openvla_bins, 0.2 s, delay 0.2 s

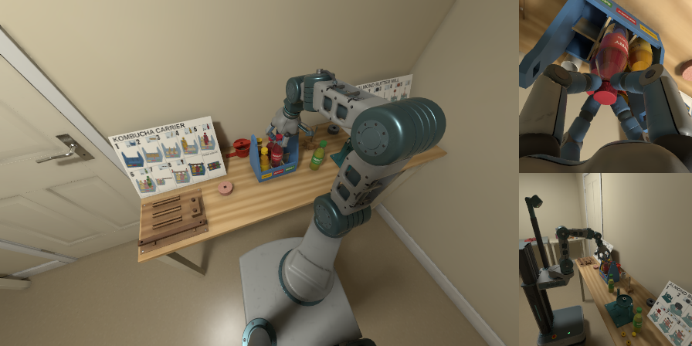R 85 -152 739, -14 34 93, -99 4 -16, 22, tips 0 -20 155, 22 0 156, 0 21 156, -21 0 156. Base. Camera 733, 0 -60 -80

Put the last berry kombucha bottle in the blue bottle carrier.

128 138 141 128 128 128 12 128 128 128 128 128 128 128 128 128 128 128 128 128 128 128
